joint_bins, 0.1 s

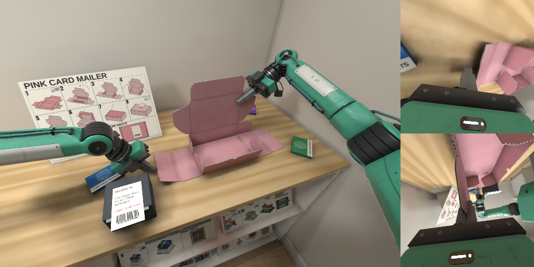R joints 84 25 -65 54 -51 97 -78, 705 -105 184, -34 76 -56, -91 -41 -1, 3. L joints 101 65 -110 128 89 -49 86, 487 202 19, 21 -45 -87, 36 -79 50, 0. Torso joints 547. Base. Camera 139 6 488, 76 5 -64, 7 -100 0

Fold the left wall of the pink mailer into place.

128 128 128 128 128 128 128 0 123 129 130 127 127 141 126 1 128 128 128 128
